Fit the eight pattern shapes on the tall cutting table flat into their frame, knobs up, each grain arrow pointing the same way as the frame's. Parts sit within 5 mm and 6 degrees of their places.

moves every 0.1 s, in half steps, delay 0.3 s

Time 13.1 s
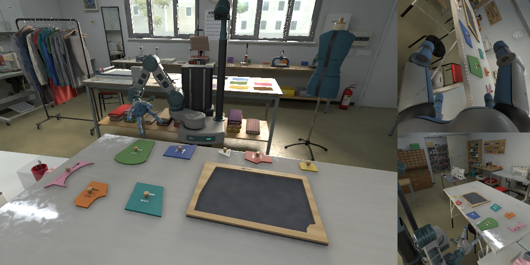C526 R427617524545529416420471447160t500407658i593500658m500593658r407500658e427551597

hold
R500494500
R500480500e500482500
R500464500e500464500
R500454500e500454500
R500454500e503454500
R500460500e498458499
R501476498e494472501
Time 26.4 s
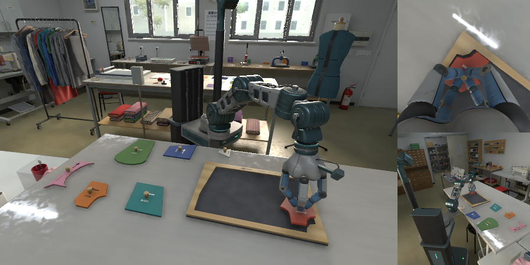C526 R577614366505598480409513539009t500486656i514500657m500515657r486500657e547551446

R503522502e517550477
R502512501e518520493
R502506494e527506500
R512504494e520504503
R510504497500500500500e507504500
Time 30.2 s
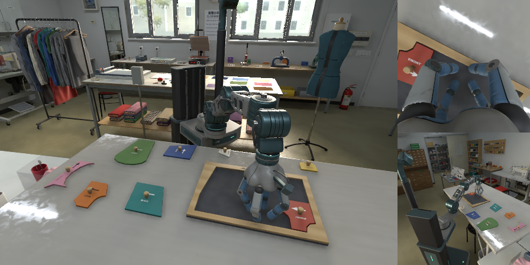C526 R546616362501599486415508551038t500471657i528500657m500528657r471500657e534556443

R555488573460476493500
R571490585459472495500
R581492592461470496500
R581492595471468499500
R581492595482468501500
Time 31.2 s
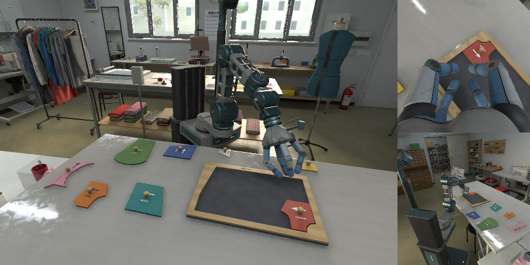C526 R580608398526578442405531499038t500471657i528500657m500528657r471500657e536527496

R582494581521472528500
R575498573522474531500
R566500562520478530500
R553504549517484527500
R541508535512488524500
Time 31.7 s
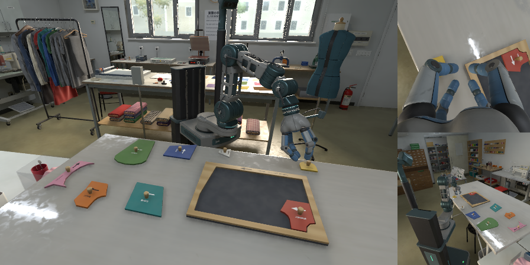C526 R602607421525588460404515475038t500471657i528500657m500528657r471500657e543527501

R527512520508492516500
R516514509504496508500
R504510501
R500504500
R500502500500500500500
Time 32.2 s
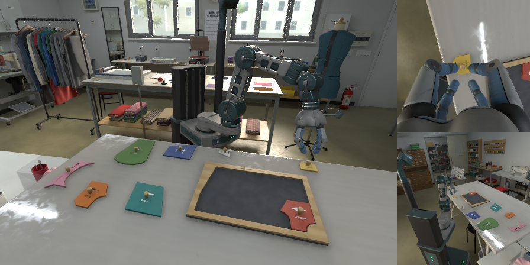C526 R614608434509596475407498462038t500471657i528500657m500528657r471500657e557529497

R500500500
hold
hold
hold
R501520488t500504500i496500500m500495500r505500500
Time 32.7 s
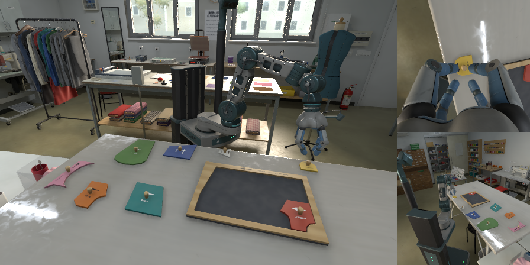C526 R615610434507597475408497462038t500471657i528500657m500528657r471500657e559529497

R503540480
R503548482i496500500r505500500
R503540492t500504500i496500500m500495500r505500500
R500528500i496500500m500495500r505500500
R498518499t500504500i496500500m500495500r505500500
R498512499t500504500i496500500m500495500r505500500
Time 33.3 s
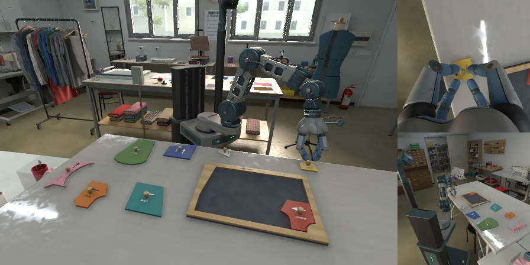C526 R615616431507597476408497462030t500475657i525500657m500524657r476500657e561531494

R500508500t500504500i496500500m500495500r505500500
Rt500504500i496500500m500495500r505500500
Rt500504500i495500500m500495500r505500500
R500500500t500504500i495500500m500495500r505500500
Rt500504501i501500500m500500499r500500499
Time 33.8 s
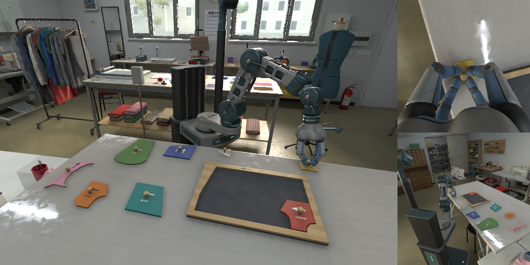C526 R615621431507597475408497462018t500480657i519500657m500518657r482500658e562531492

Rt500502499i494500497m500494497r506500497
Rt500507496i485500492m500485492r515500492
Rt500512492i477500487m500477487r522500487
Rt500513492i477500486m500477486r523500486
Rr522500487
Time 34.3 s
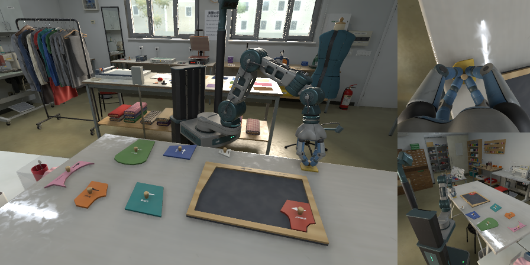C526 R615621431507597475408497462012t500484658i518500658m500515658r485500658e562531492

R499490502i478500487
R496470505
R482452497
R462442474
R440448446
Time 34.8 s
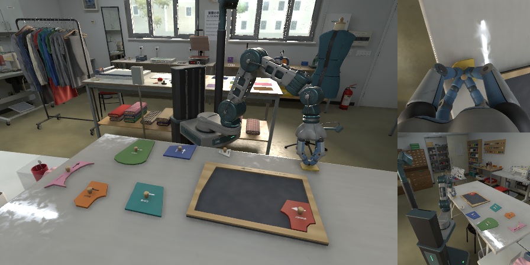C526 R615620431507597475408497462009t500485656i516500657m500513657r487500657e562531493

R424462421
R416476408
R415484403
R415490403
R415494403
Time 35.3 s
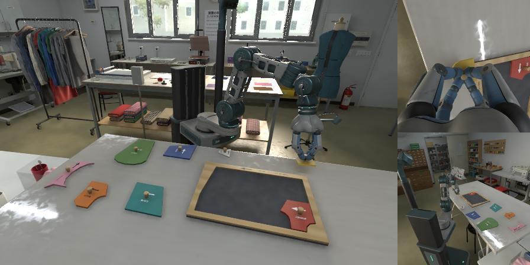C526 R604608422508597475408497462009t500485656i516500657m500513657r487500657e554530492

R417496401
R416496398
R418500399
R420504403
R427508411
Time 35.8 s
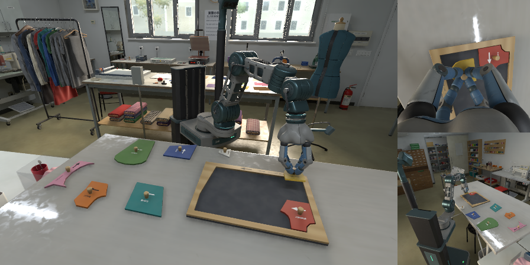C526 R580605394507597476408497462009t500485656i516500657m500513657r487500657e547533477

R435510420
R450518433
R465526447
R479528465
R491526481
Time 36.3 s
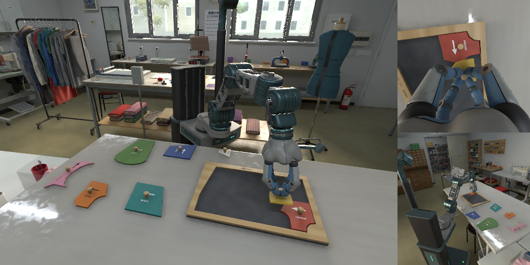C526 R561607370507597476408497462009t500485656i516500657m500513657r487500657e540542458

R499518492
hold
hold
hold
hold
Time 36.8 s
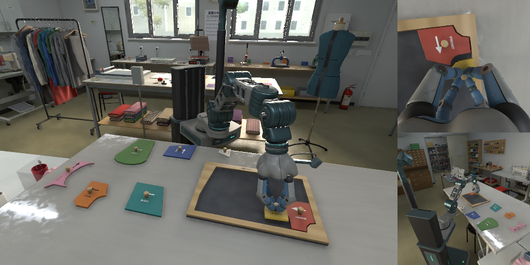C526 R557613364507597476408497462009t500485656i516500657m500513657r487500657e537548450

hold
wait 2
R500514500502500507500
R501526498506500512500
R504528498
R504522498
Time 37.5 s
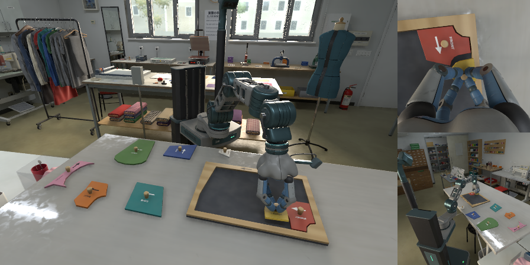C526 R557613364507597475408497462009t500485656i516500657m500513657r487500657e537548450

R504512495
R512504487
R520502487
R519502491
hold
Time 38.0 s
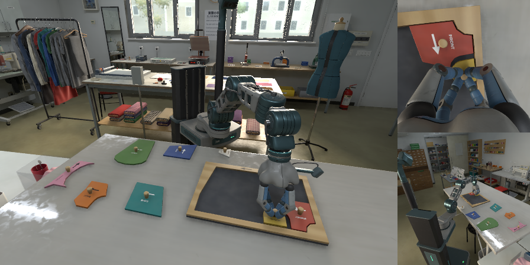C526 R557619363502598478408494462009t500485656i516500657m500513657r487500657e541552448

R502502497
hold
hold
R501500498500500500500t500509495i483500491m501483491r516500491
R501498498t500503498i494500497m500494497r506500497
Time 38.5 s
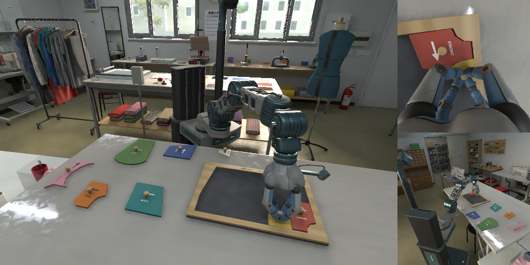C526 R560619361502598478408494462009t500485656i516500657m500513657r487500657e543555446

R501496498t500499500i501500500m500501500r499500500
R501492498t500497500i503500500m500503500r497500500
R501486498t500495500i505500500m500505500r495500500
R499480502t500487500i512500499m500514499r485500499
R492466507497500500500t500490501i510500500m500513500r487500500
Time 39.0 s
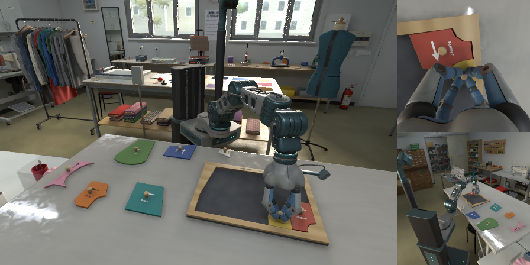C526 R560619361502598478408494462013t500484656i518500657m500515658r485500657e543555446

R478456513494502498500i507500500m500509500r491500500
R451456519484506495500
R422466525476510492500
R399474530470512493500
R385482532469514495500e432434592
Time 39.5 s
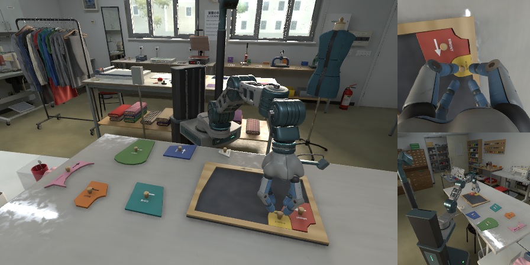C526 R558611363503597475407493463037t500472657i529500657m500528657r472500657e542551448

R376490533471516496500e438450584
R370496531472516497500
R374498529476516499500
R375498527480516503500
R373500528485518504500
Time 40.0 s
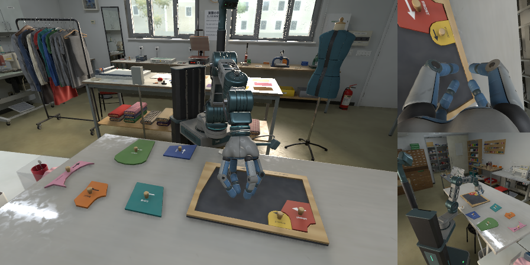C526 R529605369503586449403490477037t500472657i529500657m500528657r472500657e526533470

R373500528489518504500
R374500526494518505500
R372500525498518503500
R373500523502520504500
R372500525506520502500
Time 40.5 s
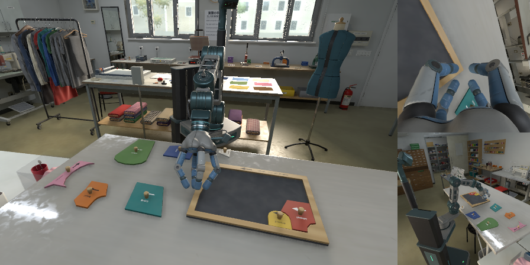C526 R496604376492577437401485494037t500472657i529500657m500528657r472500657e516528483

R373500523510518500500
R372502522514518498500
R372502522517518497500
R373502520519516494500
R373502520522516491500
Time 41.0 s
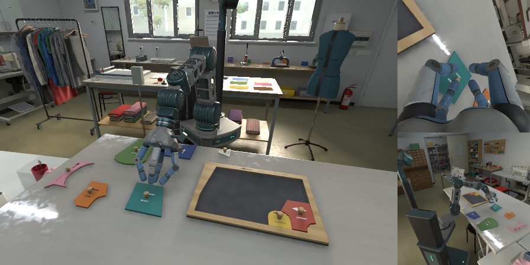C526 R463605383481580443402483509037t500472657i529500657m500528657r472500657e506529482

R373504520522516487500
R385506517522514487500
R399506515521512485500
R417508511518510486500
R431510509514508488500
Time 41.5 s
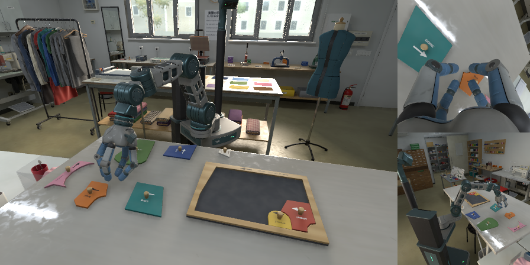C526 R430606389481590462403488521038t500472657i529500657m500528657r472500657e486535473

R452512504509506492500
R473514500505504494500
R490510497
hold
hold
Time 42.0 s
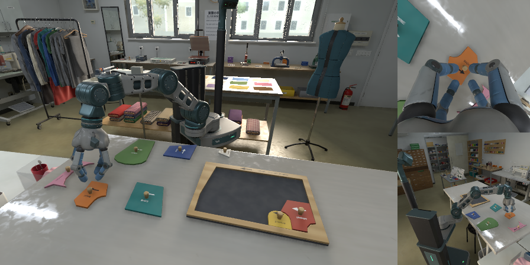C526 R412609392489596476404496527038t500472657i529500657m500528657r472500657e465549464

hold
R500500500
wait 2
R494520491t500502500i498500500m500498500r502500500
R489540484t500504500i496500500m500495500r504500500
R491548486t500504500i496500500r504500500
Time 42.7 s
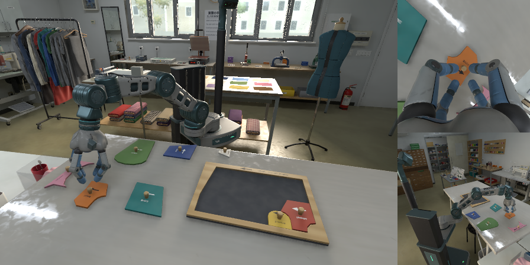C526 R411610391489597476404496528038t500472657i529500657m500528657r472500657e462551463

R496540495t500504500i496500500m500495500r504500500
R500528500t500504500i496500500m500495500r504500500
R500518500t500504500i496500500m500495500r504500500
R500512500t500504500i496500500m500495500r504500500
R500506500t500504500i496500500m500495500r505500500
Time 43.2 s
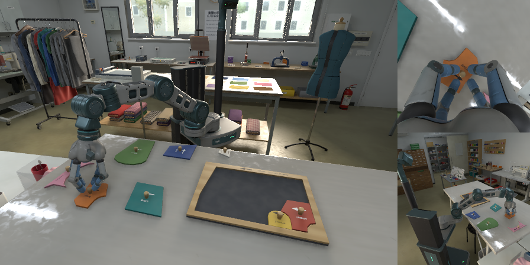C526 R410618389490597476404497528029t500476657i525500657m500524657r475500657e461554461

Rt500504500i496500500m500495500
R500502500t500505500i495500500m500495500r504500500
Rt500505500i495500500m500495500r504500500
Rt500499500i495500500m500499500r504500500
Rt500501499i499500499m500497498r501500499
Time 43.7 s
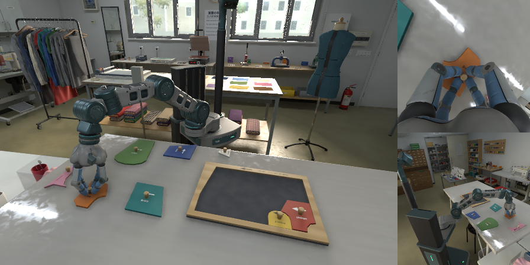C526 R409621389489596476404496528016t500482657i519500657m500517658r482500657e462554460

Rt500507496i491500495m500489494r509500495
Rt500513493i483500490m500481489r516500490
Rt500516492i478500487m500477486r521500487
Ri479500488
R503490502t500514493r520500489
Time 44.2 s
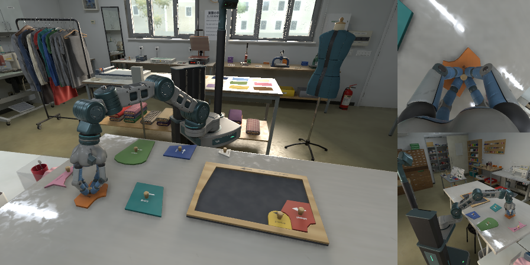C526 R409621389489597476404496528011t500484657i516500657m500515657r484500657e462554460

R505472506
R524456508
R551450505
R583454499
R605464496
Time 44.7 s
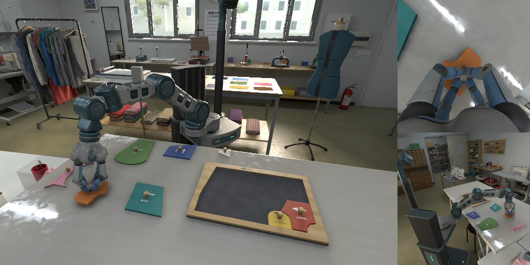C526 R410618390489596476404496528010t500485657i515500657m500514657r485500656e462553461

R618474492
R623482489
R624486487
R624490487
R624492487
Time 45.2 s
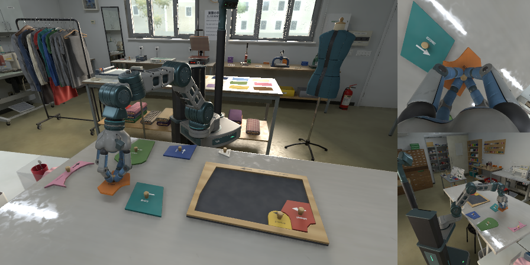C526 R435608389489596475404496528010t500485657i515500656m500514657r485500656e479541465

R625494486
R623494484
R623496484
R623496484
R623498484
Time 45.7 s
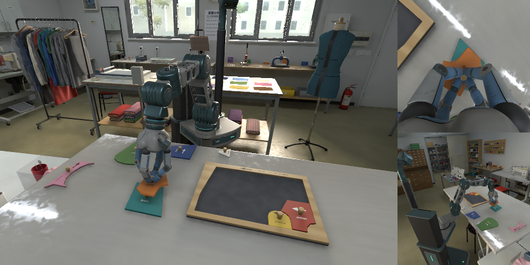C526 R467606385489596476404496528010t500485657i515500656m500514657r485500656e499535468

R623498484
R623500484
R625500483e551506488
R623502484
R619504484
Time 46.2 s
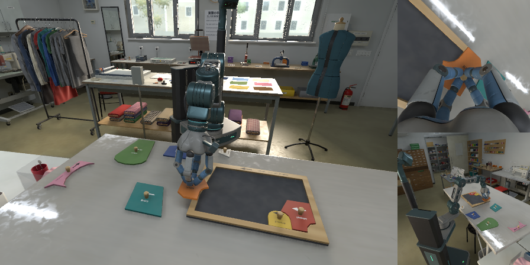C526 R499606381489596476404496528010t500485657i515500656m500514657r485500656e515533468

R619506484500498500500
R610508482
R595512483
R575516486
R557524487
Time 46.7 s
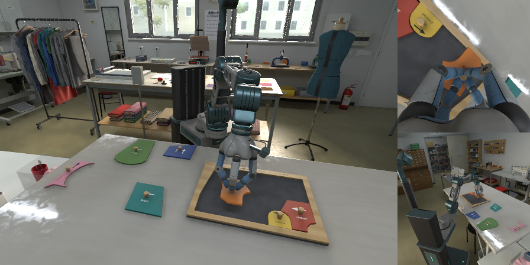C526 R531607377490597476404496527010t500485657i515500656m500514657r485500656e530536464

R536526489
R514524491
R502516494
hold
hold
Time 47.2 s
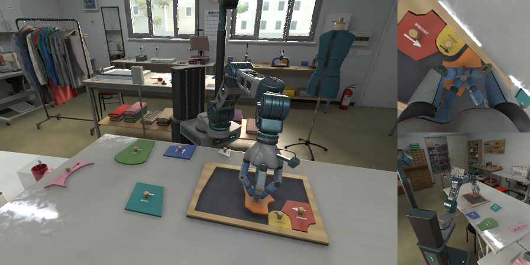C526 R546612373489597476404496527010t500485657i515500656m500514657r485500656e540541459

hold
hold
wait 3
R498514499506502499500
R497528500511504496500
R497530498
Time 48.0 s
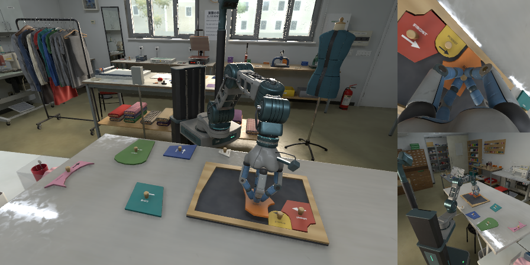C526 R546613373490597476404496527010t500485657i515500656m500514657r485500656e540541458

R498520499
R505510496
R508504493
R508502489
R507502490
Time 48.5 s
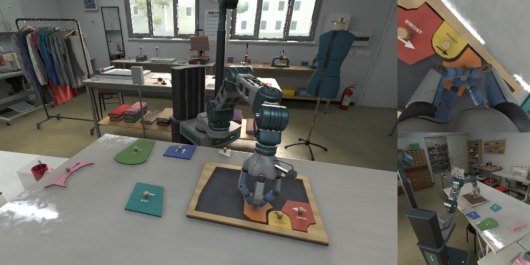C526 R546619373491598481404497529010t500485657i515500656m500514657r485500656e539544455

R504502495
R501502498
hold
hold
Rt500507497i490500495m500489495r511500495
R501500498t500501500i499500500m500501500r499500500
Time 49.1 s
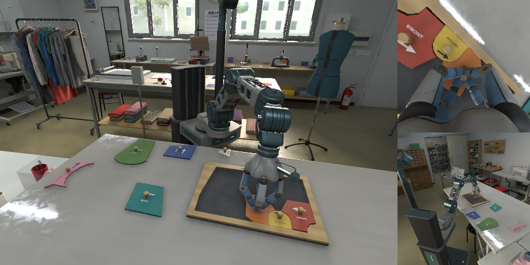C526 R547619371491598481404497529010t500485657i515500656m500514657r485500656e540546453

R501498498t500498500i502500500m500502500r498500500
R501494498t500496500i504500500m500504500r496500500
R500488500t500489500i511500500m500511500r490500500
R500480503t500488500i512500500m500514499r487500500
R494466508497498500500t500491500i509500500m500510499r491500500
R483456513493492500500m500505500
R448456524487480500500m500501500
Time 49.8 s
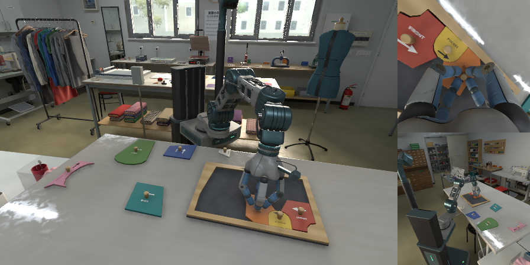C526 R547617371491598481404497528025t500478657i521500657m500521658r478500657e540546453

R413464533479468502500
R390476541474460505500
R384484543473456513500
R380490541476458519500
R377494538478460523500
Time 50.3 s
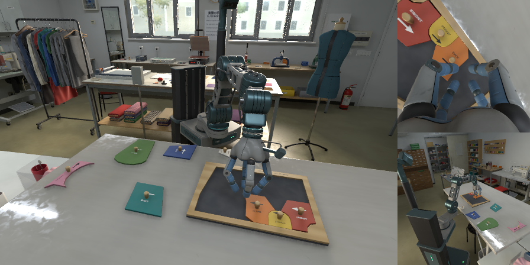C526 R534608376494594468401498512038t500471657i528500657m500529657r471500657e532536465

R374496539483462527500
R377498538486462532500e450492558
R378498537490464537500
R378498537493466540500
R378500537499468542500
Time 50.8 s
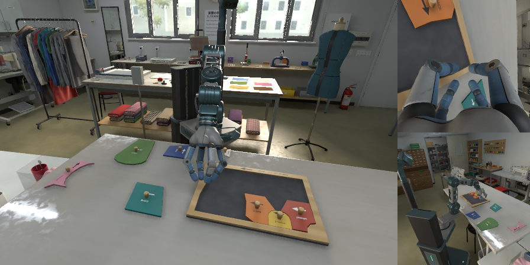C526 R506605385493585448404480480038t500471657i528500657m500529657r471500657e517528487

R379500535503468542500
R378500534509468542500
R377500536515468541500
R376500533519470541500
R378500534523470539500
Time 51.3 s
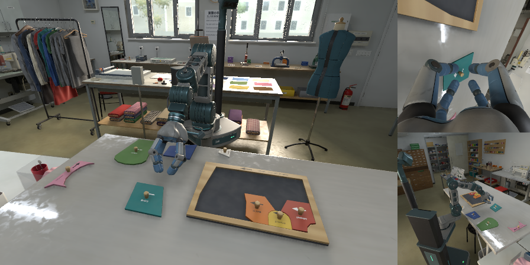C526 R471605395481578440431446452038t500471657i528500657m500529657r471500657e507527496

R379500532525470536500
R378500534529468531500
R376502533534468528500
R376502533537466525500
R377502531537464520500
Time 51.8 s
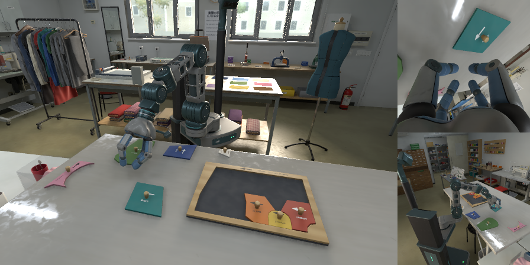C526 R442605403470580447465440429038t500471657i528500657m500529657r471500657e496527495

R377502531537464515500
R379504530536464509500
R381504529535464506500
R393504528532466501500
R407506521527470497500
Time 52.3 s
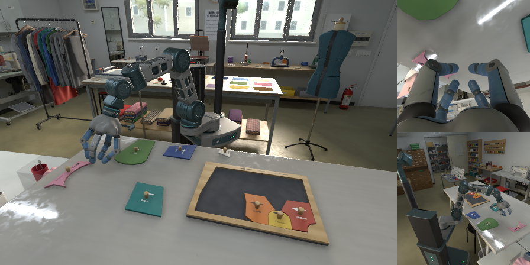C526 R406606413469589466505466406038t500471657i528500657m500529657r471500657e477531487

R424508516521476498500
R440510510517480497500
R461510506510488497500
R479512502504494498500
R490508500
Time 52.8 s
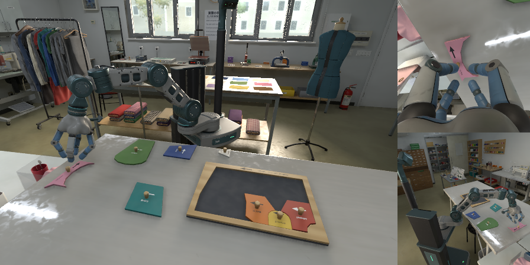C526 R382608420477596482531490405038t500471657i528500657m500529657r471500657e454545478

hold
hold
hold
hold
hold
hold
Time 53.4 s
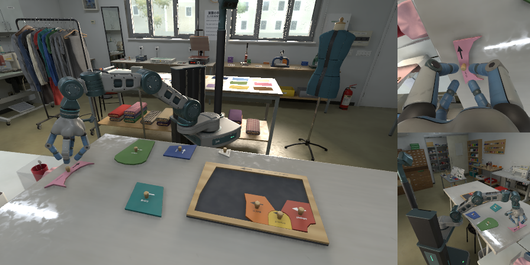C526 R378610420479597485535493407038t500471657i528500657m500529657r471500657e447552476

R492518494t500504500i496500500m500496500r504500500
R486536489
R487546490t500504500m500496500
R494540495t500504500i496500500m500496500r504500500
R500528500t500504500i496500500m500496500r504500500
R500518500t500504500m500496500r504500500
R500512500t500504500i496500500m500496500r504500500
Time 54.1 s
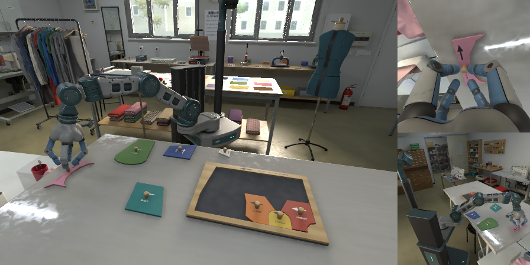C526 R375616419479597485535493407031t500475657i525500657m500525657r475500657e445555474

Rt500504500i496500500m500496500r504500500
R500502500t500504500m500496500r504500500
R499502502t500504500i496500500m500496500r504500500
Rt500504500i496500500m500496500r504500500
Rt500504500m500496500r504500500
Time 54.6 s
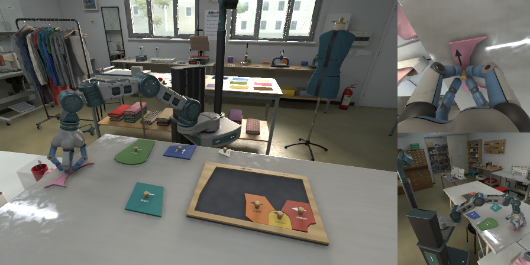C526 R375621419479597485535493407020t500481657i520500657m500520657r480500657e445555474

R500500500t500500501i501500500m500499500r501500500
Rt500505497i493500496m500491495r509500495
Rt500510493i484500491m500483490r517500490
Rt500514491i478500487m500478486r522500486
Ri480500489m500479488r521500488
R504490501t500513493
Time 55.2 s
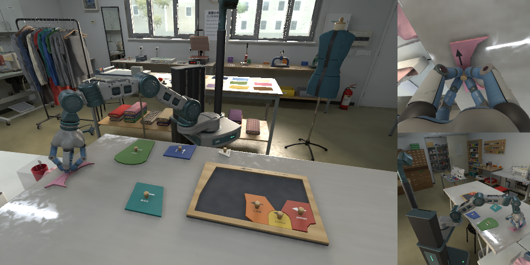C526 R375621419479597485535493407011t500485657i516500657m500516657r484500657e445555474

R509474504500498500500
R527458500500494500500
R552450494500486500500
R580454479500476500500
R601464470501470498500
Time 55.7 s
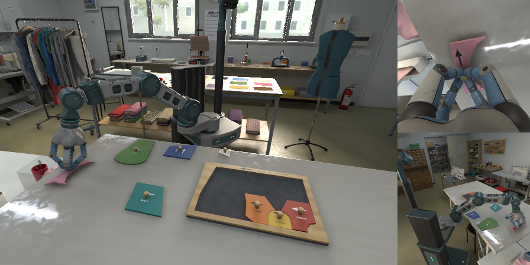C526 R377618419479597484536493407010t500486656i514500656m500515657r485500656e446554475

R613474464501466498500
R615482463500462497500
R616486461500462497500e546470512
R614488460500462497500
R615490458500462497500
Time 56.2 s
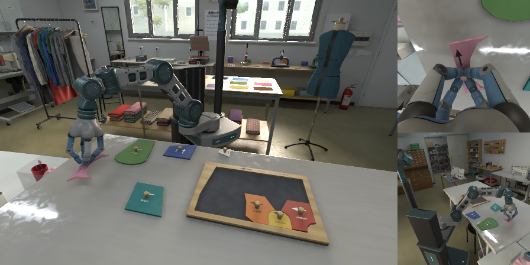C526 R400609412484597480557492418010t500486656i514500656m500515657r485500656e459542477

R618492458500462497500
R615494458500462497500
R614496460500462497500
R615496458500462497500
R616496457498462499500
